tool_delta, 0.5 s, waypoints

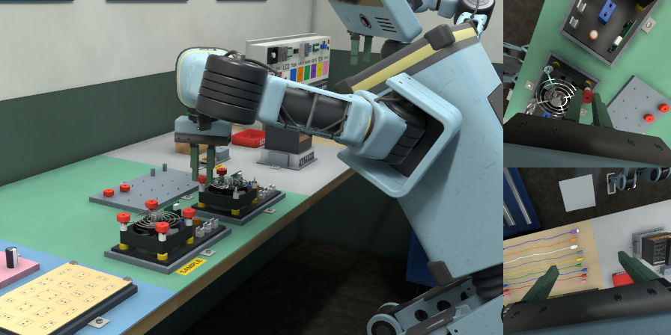R 337 196 1870, 0 100 0, -46 0 -89, 110. L -89 385 1238, -1 100 0, -99 -1 14, 19. Base. Camera 470, 1 28 96, 100 -4 0

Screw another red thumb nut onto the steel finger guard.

R500500500 L500500503501500532496 B500500500
